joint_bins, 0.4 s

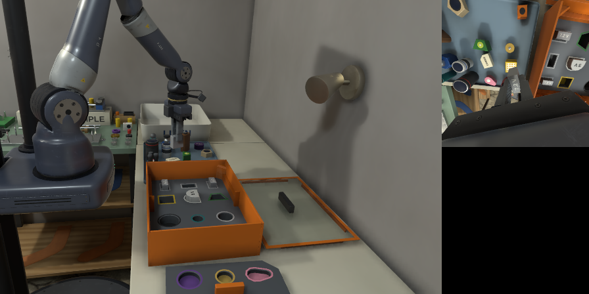R joints -30 29 105 0 46 6, 379 186 158, -1 0 -100, 41 -91 0, 19. Torso joints 503. Base. Camera 269 -869 533, 23 90 -36, 97 -22 7

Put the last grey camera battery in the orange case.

173 126 138 128 118 138 21 128 128 128 128
